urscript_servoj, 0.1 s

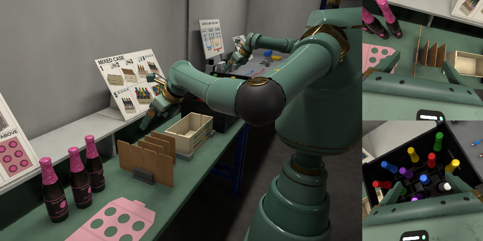R joints 47 69 -45 124 73 -98 -86, 485 -365 310, 58 -17 -79, -27 -96 0, 110. L joints 42 74 -46 115 -143 70 20, 496 377 269, 57 -6 -82, -6 -100 3, 110. Torso joints 402. Base. Camera 41 994 610, 45 -79 -41, -87 -50 1
servoj([0.8218, 1.1978, -0.7831, 2.1720, 1.2827, -1.7180, -1.4974]) # right
rq_move(0) # right
servoj([0.7404, 1.2963, -0.8101, 2.0150, -2.5026, 1.2152, 0.3464]) # left
rq_move(0) # left
set_torso([0.402])
set_base([0.000, 0.000, 0.0000])

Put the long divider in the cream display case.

servoj([0.8202, 1.1975, -0.7837, 2.1713, 1.2804, -1.7160, -1.4982]) # right
servoj([0.7781, 1.3119, -0.8830, 2.0232, -2.5544, 1.2205, 0.4223]) # left
set_base([0.000, 0.000, 0.0001])
